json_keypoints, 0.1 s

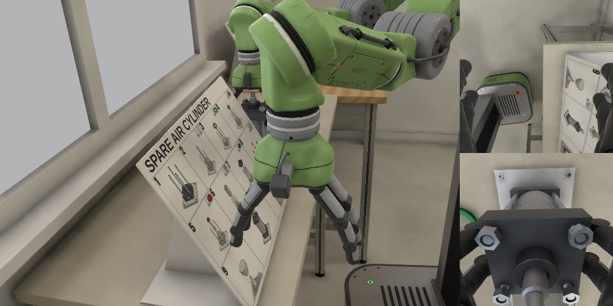R 483 44 916, 0 0 -100, -99 13 0, 56, tips 19 -36 141, 18 35 139, -18 34 138, -18 -35 138. L 371 610 982, 0 0 -100, 98 -18 0, 126, tips 18 74 147, 18 -74 147, -18 -74 147, -18 74 147. Base. Camera 358 1086 1339, 17 -88 -44, -99 -15 -8
{"right": {"points": [483.4, 43.9, 1036.1, 520.4, 38.7, 915.9, 445.5, 48.8, 916.2], "thumb": [18.8, -36.1, 140.7], "index": [18.4, 35.5, 138.7], "middle": [-18.4, 34.0, 138.1], "ring": [-18.4, -34.8, 138.0]}, "left": {"points": [371.0, 610.7, 1102.4, 443.1, 597.3, 982.6, 299.3, 623.1, 982.2], "thumb": [18.4, 74.0, 146.6], "index": [18.4, -74.1, 146.5], "middle": [-18.4, -74.1, 146.5], "ring": [-18.4, 74.1, 146.5]}, "base": [0.0, 0.0, 0.000]}

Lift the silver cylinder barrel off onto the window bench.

{"right": {"points": [483.6, 44.2, 1042.9, 513.4, 39.7, 922.9, 453.9, 47.7, 922.9], "thumb": [18.8, -14.2, 131.7], "index": [18.4, 6.6, 128.7], "middle": [-18.4, 8.7, 131.2], "ring": [-18.4, -6.8, 129.0]}, "left": {"points": [370.6, 610.6, 1102.7, 442.8, 597.1, 982.9, 299.0, 623.0, 982.5]}}
